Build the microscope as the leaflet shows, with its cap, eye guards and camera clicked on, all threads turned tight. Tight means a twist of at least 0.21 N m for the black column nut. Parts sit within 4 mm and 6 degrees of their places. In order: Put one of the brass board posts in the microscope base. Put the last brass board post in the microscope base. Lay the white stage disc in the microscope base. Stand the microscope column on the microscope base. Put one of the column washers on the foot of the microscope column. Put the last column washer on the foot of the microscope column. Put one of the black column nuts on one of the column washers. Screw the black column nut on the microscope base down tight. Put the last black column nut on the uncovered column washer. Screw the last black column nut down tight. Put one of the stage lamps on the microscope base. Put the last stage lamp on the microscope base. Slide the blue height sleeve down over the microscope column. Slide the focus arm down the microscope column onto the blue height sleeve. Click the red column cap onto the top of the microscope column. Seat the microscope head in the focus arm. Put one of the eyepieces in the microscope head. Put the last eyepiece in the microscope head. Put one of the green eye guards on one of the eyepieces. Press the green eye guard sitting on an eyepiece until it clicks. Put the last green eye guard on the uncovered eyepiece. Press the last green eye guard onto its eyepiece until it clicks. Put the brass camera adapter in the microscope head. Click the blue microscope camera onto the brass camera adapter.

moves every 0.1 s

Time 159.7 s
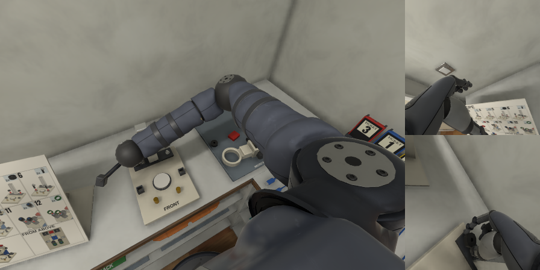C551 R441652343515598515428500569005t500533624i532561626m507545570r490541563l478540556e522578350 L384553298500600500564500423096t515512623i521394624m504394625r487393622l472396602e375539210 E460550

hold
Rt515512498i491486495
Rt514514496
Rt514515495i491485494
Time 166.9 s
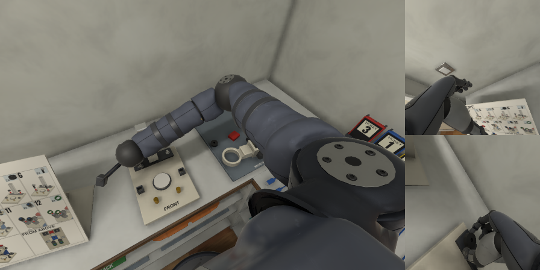C551 R441652344515598515428500569020t513523624i519571626m507545570r490541563l478540556e522578350 L384553298500600500564500423096t515512623i521394624m504394625r487393622l472396602e375539210 E460550

Rt482507500i516493500
Rt487509499i511491499
Rt498511499i502490498
Rt508515499i494486497
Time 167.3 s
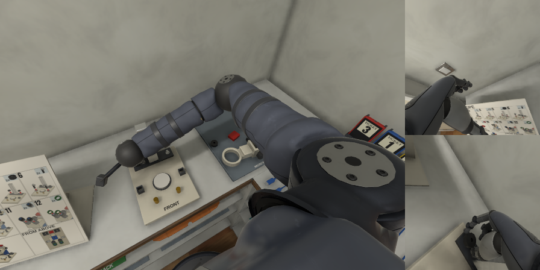C551 R441652344515598515428500569006t499533624i532562625m507545570r490541563l478540556e522578350 L384553298500600500564500423096t515512623i521394624m504394625r487393622l472396602e375539210 E460550

Rt513517498i490483495
Rt516512499i492486496
Ri492486495
Rt515513497
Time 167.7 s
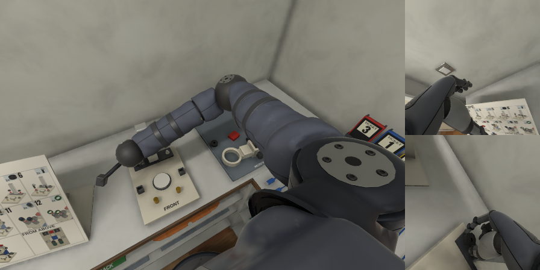C551 R441652344514598516428500569008t503531625i529563626m507545570r490541563l478540556e522578350 L384553298500600500564500423096t515512623i521394624m504394625r487393622l472396602e375539210 E460550

Rt515514496i492485494
Rt515515495i492484494
Rt514516494i492483493
Rt513518493i493483493
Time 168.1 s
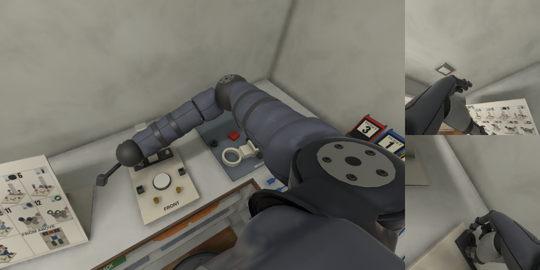C551 R441652344515598515428500569012t511528625i522567626m507545570r490541563l478540556e522578350 L384553298500600500564500423096t515512623i521394624m504394625r487393622l472396602e375539210 E460550

Ri494481493
Rt510519494
Rt503499500i497500500
Rt501496500i499503500
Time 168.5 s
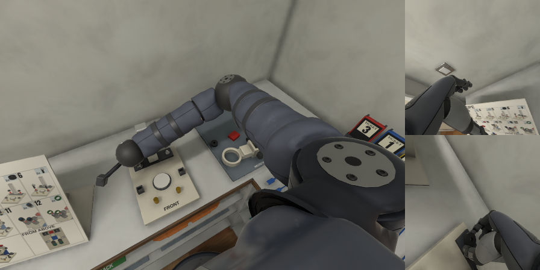C551 R441652344515598515428500569015t517527624i515569626m507545570r490541563l478540556e522578350 L383553298500600500564500423096t515512623i521394624m504394625r487393622l472396602e375539210 E460550

Rt500495500i499504500
Rt496497500i504502500
Rt488500500i511499500
Rt483505500i516495500
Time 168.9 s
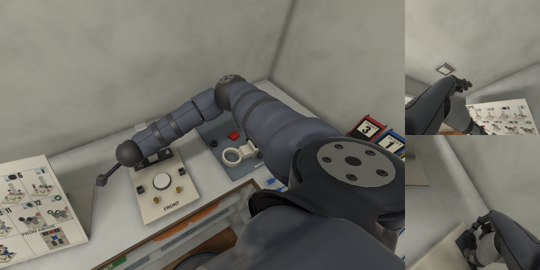C551 R441652344515598515428500569019t509524624i522570626m507545570r490541563l478540556e522578350 L384553298500600500564500423096t515512623i521394624m504394625r487393622l472396602e375539210 E460550

Rt484508500i515492500
Rt494510500i507491499
Rt505514499i497487497
Rt513517497i491484495
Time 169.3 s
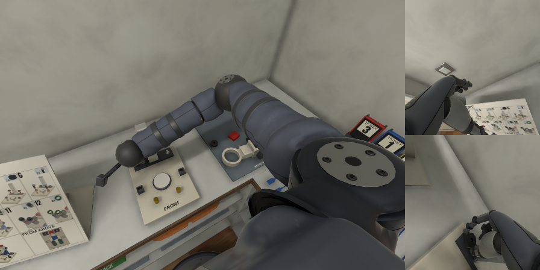C551 R441652343515598515428500569005t500534624i533562626m507545570r490541563l478540556e522578350 L384553298500600500564500423096t515512623i521394624m504394625r487393622l472396602e375539210 E460550

Rt516512498i491485495
Ri491485495
hold
Rt515513497i490484494
